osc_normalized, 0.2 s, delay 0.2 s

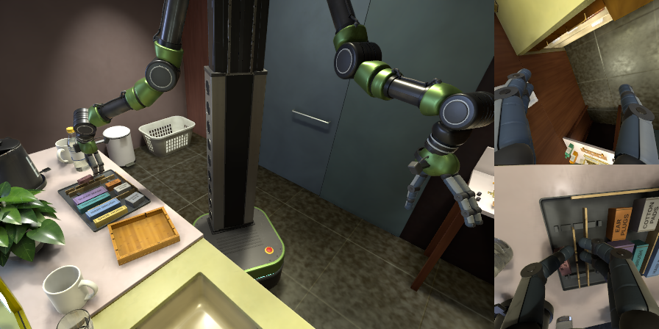R -57 -612 56, 12 7 -99, 86 49 14, 7, tips 0 -13 146, 12 11 146, -12 11 146. L 727 220 305, 48 0 -88, -88 0 -48, 126, tips 0 75 145, 12 -74 147, -12 -74 147. Base. Camera 1002 -383 711, -78 32 -54, 35 94 6

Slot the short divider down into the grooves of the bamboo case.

[-0.003, -0.002, -0.046, 0.000, 0.000, 0.000, 0.88, 0.000, 0.000, 0.000, 0.000, 0.000, 0.000, 0.000, 0.000, 0.000, 0.000, 0.000, 0.000, 0.000, 0.000, 0.000, -1.00, 0.000, 0.000, 0.000, 0.000, 0.000, 0.000, 0.000, 0.000, 0.000, 0.000, 0.000, 0.000]
